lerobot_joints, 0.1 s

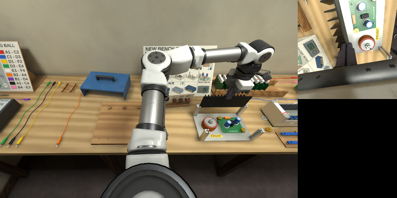R joints -2 101 89 86 79 92 6, 668 -376 162, 0 0 -100, -100 -1 0, 2. Torso joints 670. Base. Head 0 48. Camera 249 0 610, 67 0 -74, 0 -100 0
{"j1.pos": -2.0, "j2.pos": 101.0, "j3.pos": 89.3, "j4.pos": 85.6, "j5.pos": 79.2, "j6.pos": 91.6, "j7.pos": 5.8, "grip.pos": 2, "t1.pos": 670.0, "forward.pos": 0.0, "left.pos": 0.0, "turn_left.pos": 0.0, "pan.pos": -0.1, "tilt.pos": 48.1}

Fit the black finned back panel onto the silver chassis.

{"j1.pos": -2.1, "j2.pos": 99.4, "j3.pos": 90.8, "j4.pos": 86.4, "j5.pos": 80.7, "j6.pos": 90.0, "j7.pos": 5.4, "grip.pos": 0, "t1.pos": 670.1, "forward.pos": 0.0, "left.pos": 0.1, "turn_left.pos": 0.0, "pan.pos": -0.1, "tilt.pos": 48.1}
